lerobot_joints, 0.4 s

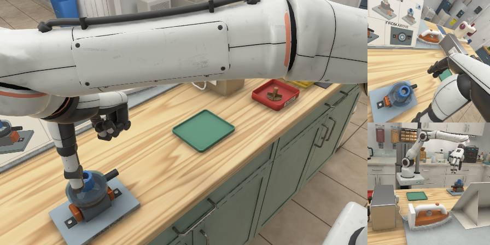R joints -45 27 69 -72 111 65, 586 334 217, 0 0 -100, 58 -81 0, 131, tips 21 -8 177, 34 145 178, 9 143 178, -14 58 93, -30 55 84. Torso joints 491. Base. Camera 177 494 617, 54 -55 -64, -72 -69 -2
{"j1.pos": -44.8, "j2.pos": 26.8, "j3.pos": 68.7, "j4.pos": -72.4, "j5.pos": 110.8, "j6.pos": 64.7, "grip.pos": 96, "thumb_x.pos": 21.3, "thumb_y.pos": -8.0, "thumb_z.pos": 177.0, "index_x.pos": 34.2, "index_y.pos": 144.5, "index_z.pos": 178.3, "middle_x.pos": 9.2, "middle_y.pos": 143.2, "middle_z.pos": 178.2, "ring_x.pos": -14.2, "ring_y.pos": 58.0, "ring_z.pos": 92.8, "little_x.pos": -30.2, "little_y.pos": 55.5, "little_z.pos": 83.8, "t1.pos": 491.5, "forward.pos": 0.0, "left.pos": 0.0, "turn_left.pos": 0.0}

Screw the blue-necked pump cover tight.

{"j1.pos": -45.4, "j2.pos": 19.6, "j3.pos": 76.7, "j4.pos": -70.0, "j5.pos": 104.8, "j6.pos": 63.1, "grip.pos": 100, "thumb_x.pos": 21.2, "thumb_y.pos": -16.2, "thumb_z.pos": 174.9, "index_x.pos": 34.1, "index_y.pos": 148.8, "index_z.pos": 177.4, "middle_x.pos": 9.2, "middle_y.pos": 149.6, "middle_z.pos": 178.1, "ring_x.pos": -14.2, "ring_y.pos": 56.9, "ring_z.pos": 94.0, "little_x.pos": -30.0, "little_y.pos": 55.5, "little_z.pos": 84.3, "t1.pos": 491.3, "forward.pos": 0.1, "left.pos": 0.1, "turn_left.pos": 0.0}
